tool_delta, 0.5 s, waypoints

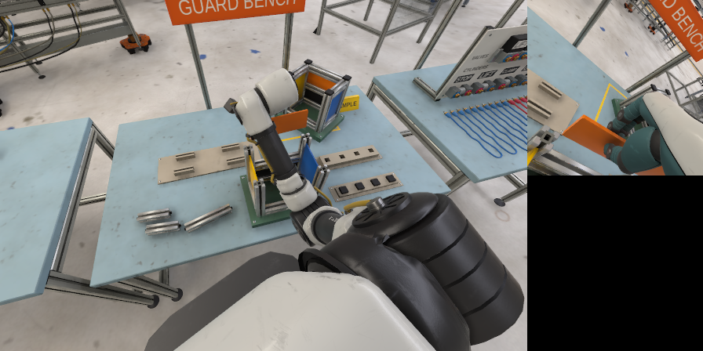R 10 446 509, 9 99 10, -20 -8 98, 1, tips 14 37 124, 24 53 125, 6 54 125, -10 43 56, -21 39 53. Base. Head -35 55. Camera 766, 0 82 57, 100 0 0

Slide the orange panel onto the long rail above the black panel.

R501494517501500500499t502517494i498490496m499492496r500500500l501500500 B500500500 E500500
